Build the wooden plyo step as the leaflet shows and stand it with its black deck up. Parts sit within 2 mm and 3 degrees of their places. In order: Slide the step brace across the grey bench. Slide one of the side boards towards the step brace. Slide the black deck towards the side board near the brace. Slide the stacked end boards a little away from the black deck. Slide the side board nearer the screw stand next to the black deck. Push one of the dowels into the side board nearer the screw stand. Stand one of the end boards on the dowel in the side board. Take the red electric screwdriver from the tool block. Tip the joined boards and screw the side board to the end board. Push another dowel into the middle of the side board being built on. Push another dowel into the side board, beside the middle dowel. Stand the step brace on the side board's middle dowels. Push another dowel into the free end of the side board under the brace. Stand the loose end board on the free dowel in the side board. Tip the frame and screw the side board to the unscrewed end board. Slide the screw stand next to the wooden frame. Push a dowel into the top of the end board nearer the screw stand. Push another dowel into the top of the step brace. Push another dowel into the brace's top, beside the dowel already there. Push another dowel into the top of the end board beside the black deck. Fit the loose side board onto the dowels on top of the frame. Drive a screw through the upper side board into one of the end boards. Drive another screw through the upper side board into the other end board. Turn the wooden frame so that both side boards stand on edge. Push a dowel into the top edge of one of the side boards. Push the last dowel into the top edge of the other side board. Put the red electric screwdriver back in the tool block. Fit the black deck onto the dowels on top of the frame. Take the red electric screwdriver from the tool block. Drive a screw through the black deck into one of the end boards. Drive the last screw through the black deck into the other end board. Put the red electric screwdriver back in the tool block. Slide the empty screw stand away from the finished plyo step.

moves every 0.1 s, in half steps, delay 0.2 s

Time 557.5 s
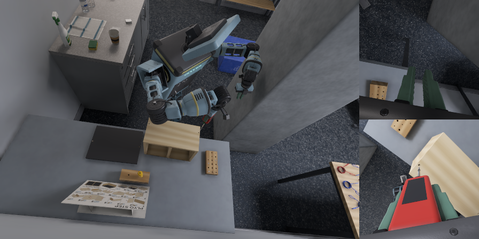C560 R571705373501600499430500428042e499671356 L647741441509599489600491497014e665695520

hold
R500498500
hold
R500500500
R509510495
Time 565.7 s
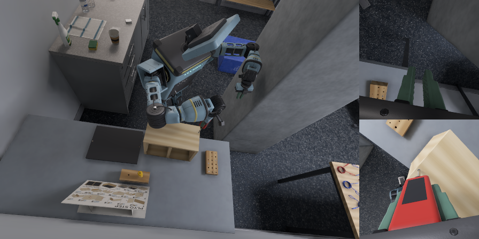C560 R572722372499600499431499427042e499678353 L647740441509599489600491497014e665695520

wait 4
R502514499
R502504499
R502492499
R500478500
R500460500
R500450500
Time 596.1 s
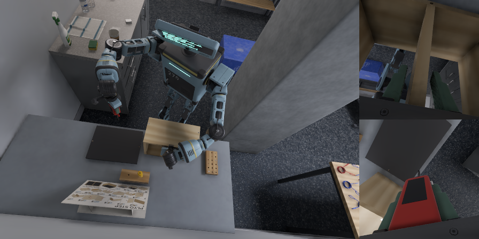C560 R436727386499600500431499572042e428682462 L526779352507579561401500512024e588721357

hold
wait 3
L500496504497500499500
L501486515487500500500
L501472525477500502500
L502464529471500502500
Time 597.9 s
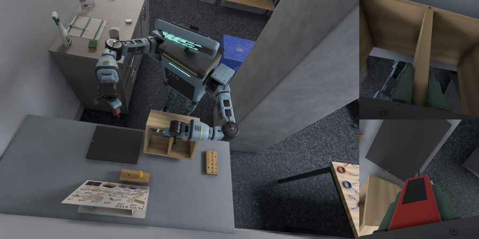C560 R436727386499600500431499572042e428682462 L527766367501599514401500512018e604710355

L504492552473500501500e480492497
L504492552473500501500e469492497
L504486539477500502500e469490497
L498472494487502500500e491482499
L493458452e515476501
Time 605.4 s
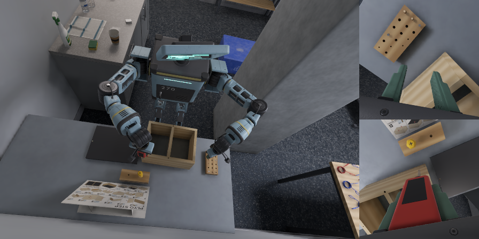C560 R483728322499600500403499525042e437682383 L591764334500600500409500459040e646693387

L512520490
L524542482
L536562473500502500500
L544576464
L549584461
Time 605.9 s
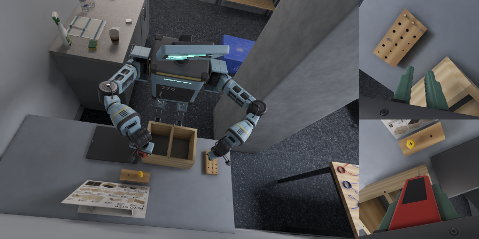C560 R483727322499600500403500525042e437682383 L595771331500600500409500459020e646696387

L549584461498502500500
L544584466
L534582472
L522568484e478532485
L510550492
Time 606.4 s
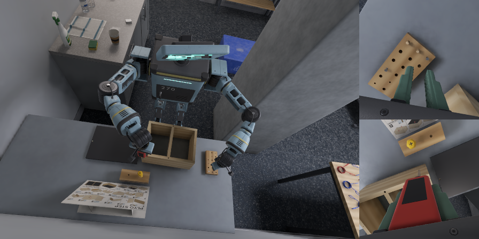C560 R483727322499600500403499525042e437682383 L607794321499600500408500460020e643707384

L503526496
hold
hold
hold
hold
hold
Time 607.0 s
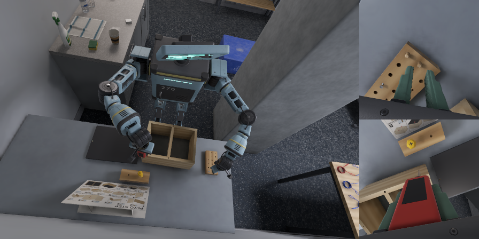C560 R483727322499600500403499525042e437682383 L609803320499600500408499460020e639713382

L498514500500502498500
L498528500
L498536502
L500534500
L500528500
L500522500
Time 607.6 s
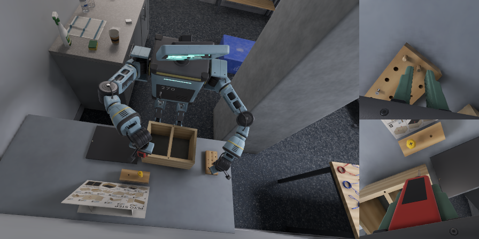C560 R483728322499600500403499525042e437682383 L609810320500600500408500461020e636717381

hold
hold
hold
L502500502500500500480
hold
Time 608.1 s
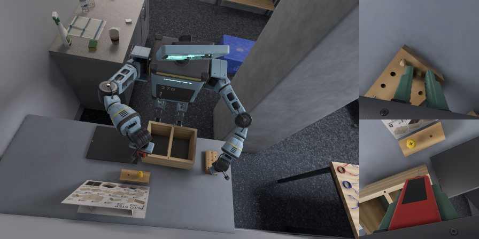C560 R483727322499600500403499525042e437682383 L609813320500600500408500461020e636719381

L500500500
hold
L500492500
L500476500
L498458498
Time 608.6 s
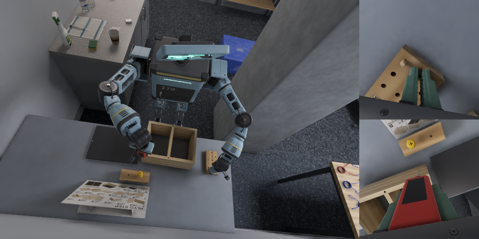C560 R483727322499600500403499525042e437682383 L609813320500600500408500461006e636719381

L493446496
L475446483
L447452461
L424456450
L414456450
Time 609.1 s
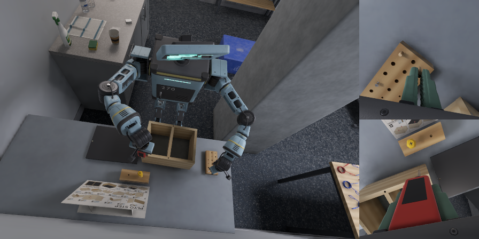C560 R483727322499600500403499525042e437682383 L603799315500600500408500461006e634713379

L412456460
L410454471
L409454484e437476477
L405454493
L404454501
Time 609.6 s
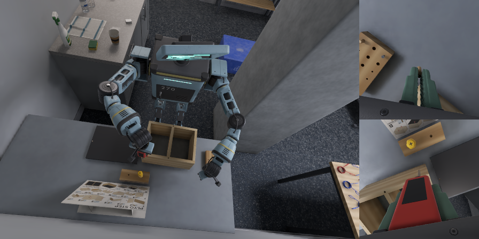C560 R483727322499600500403499525042e437682383 L578787306500600500408500461006e615709370

L404454509
L407454518
L409456524
L410454533
L414456544
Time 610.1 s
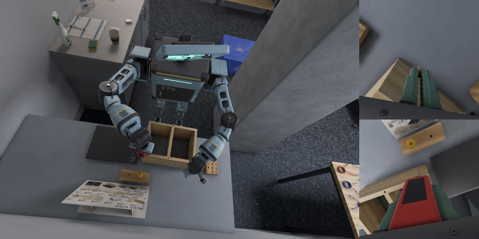C560 R483727322499600500403499525042e437682383 L552774309501600500408501461006e600703367

L418458553500498502500
L423460560
L428468565e475468501
L433480568
L450500555
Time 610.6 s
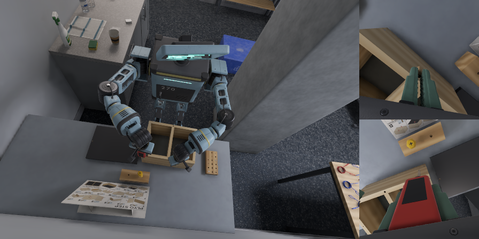C560 R483727322499600500403499525042e437682383 L532764322500600500408500460006e595696367

L471524531
L491532513
L500518502
hold
hold
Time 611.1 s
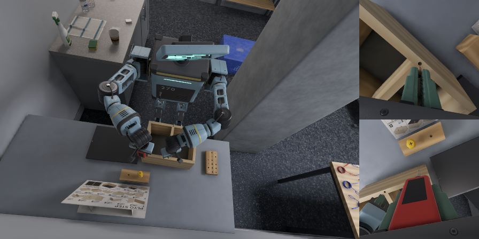C560 R483728322499600500403499525042e437682383 L523767332500600501408500460006e590695367

hold
L498510500
L496518501
L498512502
hold
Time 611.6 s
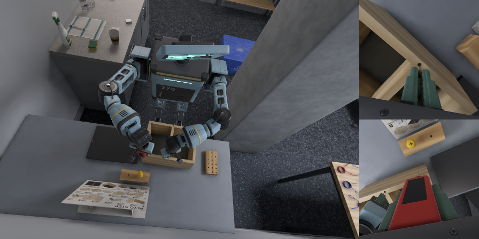C560 R483727322499600500403499525042e437682383 L522768332500600501408500460006e590696367

hold
hold
L500504498
L500510498
L500512500
L500512500
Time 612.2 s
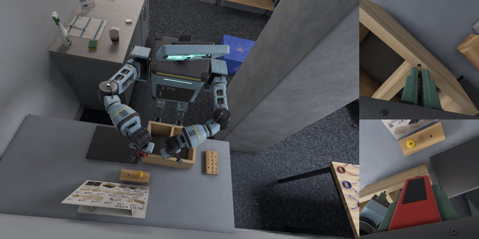C560 R483727322499600500403499525042e437682383 L522769332500600500408500460006e589697367

L500518500
L500522500
L500524500
L500528500
hold
